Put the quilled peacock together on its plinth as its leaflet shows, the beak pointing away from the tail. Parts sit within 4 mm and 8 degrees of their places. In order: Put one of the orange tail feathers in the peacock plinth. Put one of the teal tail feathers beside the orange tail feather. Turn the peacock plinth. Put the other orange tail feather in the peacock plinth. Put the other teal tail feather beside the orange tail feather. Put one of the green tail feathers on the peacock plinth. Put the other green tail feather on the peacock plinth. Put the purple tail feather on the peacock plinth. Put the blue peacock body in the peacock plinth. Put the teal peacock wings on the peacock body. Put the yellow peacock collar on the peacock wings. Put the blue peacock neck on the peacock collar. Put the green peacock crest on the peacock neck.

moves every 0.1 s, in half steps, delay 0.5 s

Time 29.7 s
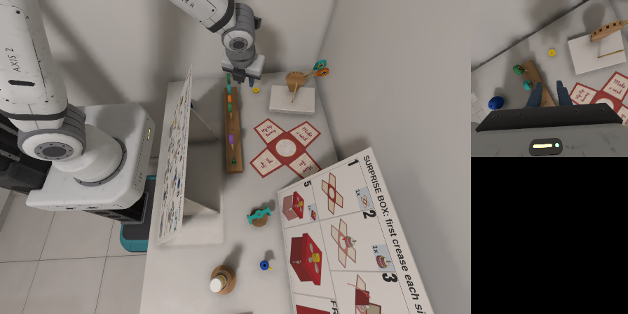C564 R498629381504595530595506470028e433508339

R485514495502488498500
hold
hold
hold
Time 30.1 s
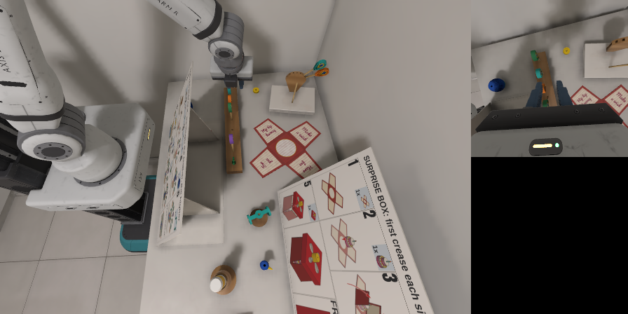C564 R490629378500594534600502495028e430505336

hold
hold
hold
R502502502
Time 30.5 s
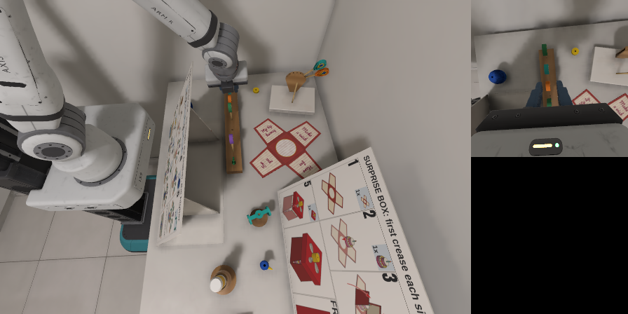C564 R486631377498593536600500505028e430505335

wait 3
R498514498
R496530499
R494542499
R494542499
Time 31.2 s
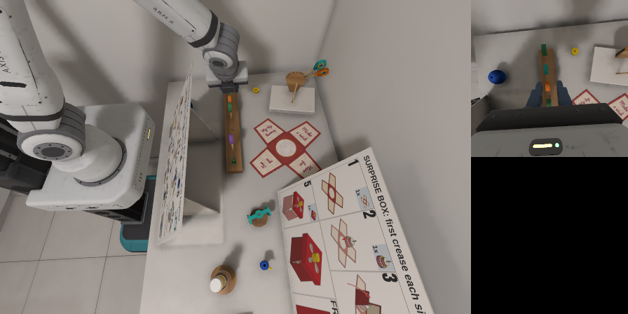C564 R486631377498593536600500505028e430506336

R496534499
R498524498498498500479
R498514498
R498506500500500500500
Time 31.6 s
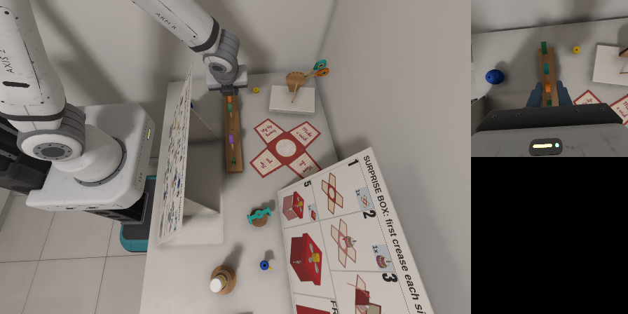C564 R486635377498593536600500505028e432507336

hold
hold
hold
hold
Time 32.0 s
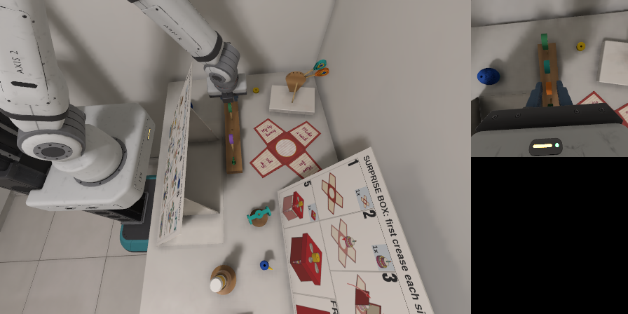C564 R485642377497594535600501506026e437509338

hold
R500476498
R500454498
R505448503495492495500
R512460510488484490500
R520478519483478487500
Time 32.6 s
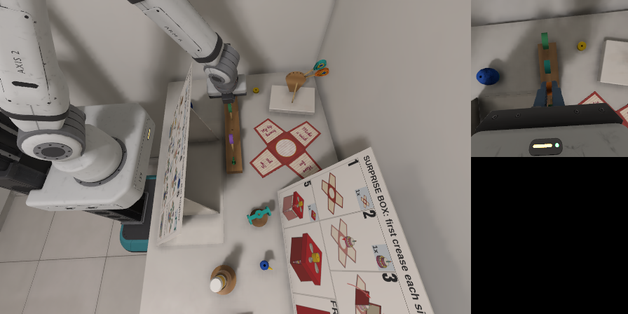C564 R485642377498593536600501506009e437510338

R524492520481474485500
R524498520481472483500
R526500520480472481500
R524498520480472481500
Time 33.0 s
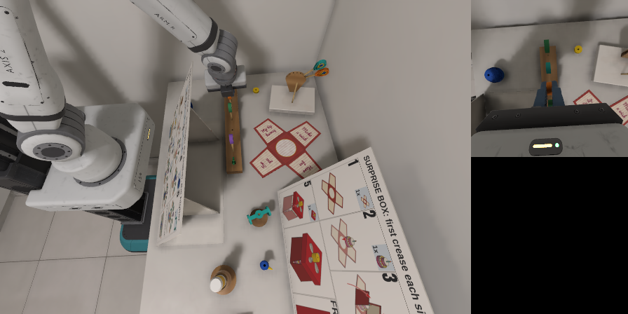C564 R485634377499594533600498509009e432507337

R526498522480472481500
R526500522479472483500
R526498520479472483500
R524498520480472481500
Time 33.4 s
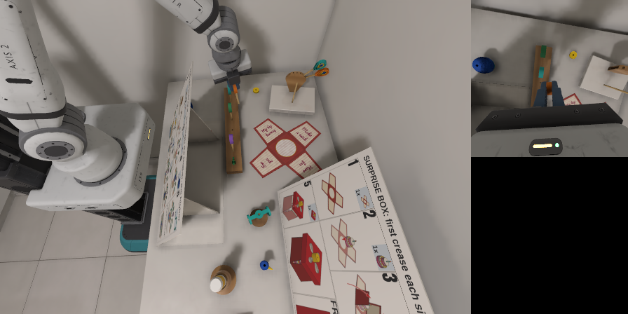C564 R490632381504598521595490528009e430507340

R524498522480472481500
R526498522480472481500
R528496521480472481500
R526496522481470483500
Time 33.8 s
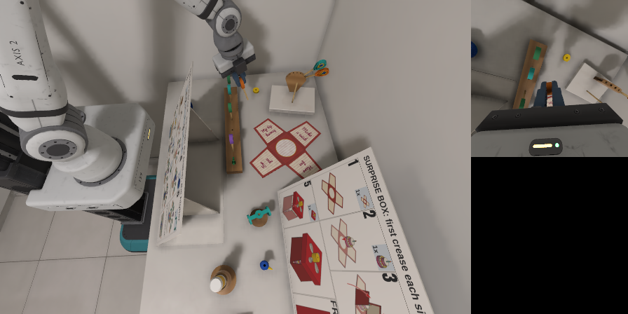C564 R495632385513599510587484547009e431508346

R524496522479472483500
R527496524480472481500
R526496522480472481500
R526496522480472481500
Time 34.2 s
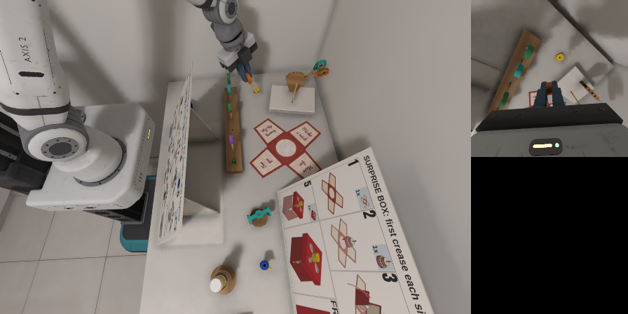C564 R500632389524597499573482566009e431510351

R527496524480472481500
R527496526480472481500
R527496524481472483500
R526496522481474483500
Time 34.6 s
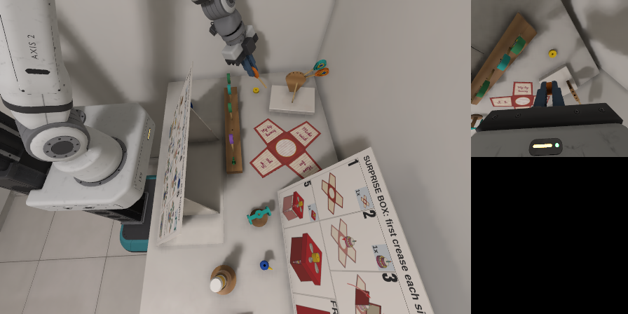C564 R507631395539592492553485583009e432512356

R524496518483476485500
R519498515488482488500
R516500511492488491500
R509500506495492495500
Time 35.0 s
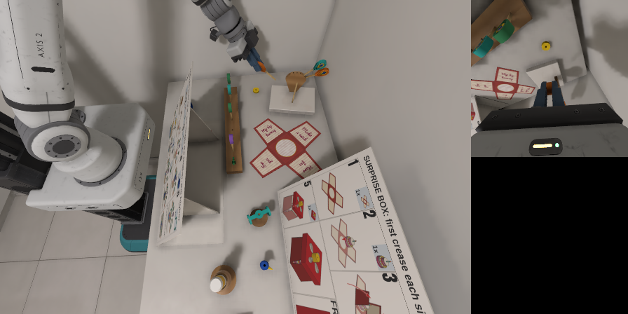C564 R512631400552584488533492594009e433515361

hold
R500500500500500500500
hold
hold
